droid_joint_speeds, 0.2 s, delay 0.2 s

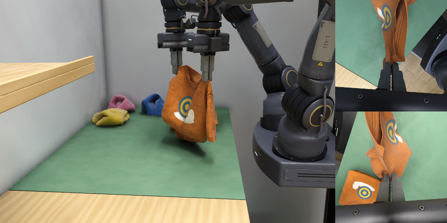R joints -36 42 12 60 -19 93 -73, 446 79 1035, -2 4 -100, 85 52 0, 3. L joints 24 -5 36 100 -15 86 -45, 346 224 1036, 3 -5 -100, -85 -53 0, 2. Torso joints 401. Base. Camera 333 1224 1192, 12 -96 -25, -99 -12 -2

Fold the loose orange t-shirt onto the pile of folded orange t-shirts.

[-0.10, -0.16, -0.08, 0.09, 0.10, 0.05, 0.59, 1.00, -0.04, 0.16, 0.00, -0.31, -0.09, 0.21, -0.58, 0.99, 0.000, 0.000, 0.000, 0.00]
